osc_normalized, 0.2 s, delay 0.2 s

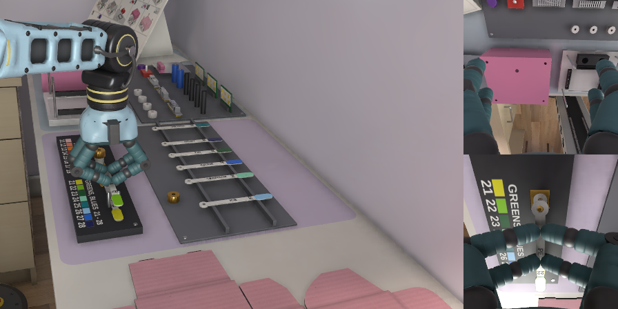R 367 -324 810, 0 0 -100, 100 -1 0, 0, tips 19 -8 109, 19 8 109, -19 7 109, -19 -8 109. L 498 246 1023, 0 0 -100, 0 -100 0, 112, tips 19 66 131, 19 -66 131, -19 -66 131, -19 66 131. Base. Camera 243 -1046 1216, 38 82 -43, 92 -38 8

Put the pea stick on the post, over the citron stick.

[-0.002, 0.001, -0.047, 0.000, 0.000, 0.000, 1.00, 0.000, -0.007, 0.005, 0.000, 0.009, 0.008, 0.000, 0.012, 0.007, 0.000, -0.012, 0.007, 0.000, 0.000, 0.000, 0.000, 0.000, 0.000, -1.00, 0.000, 0.000, 0.000, 0.000, 0.000, 0.000, 0.000, 0.000, 0.000, 0.000, 0.000, 0.000, 0.000, 0.000, 0.000]
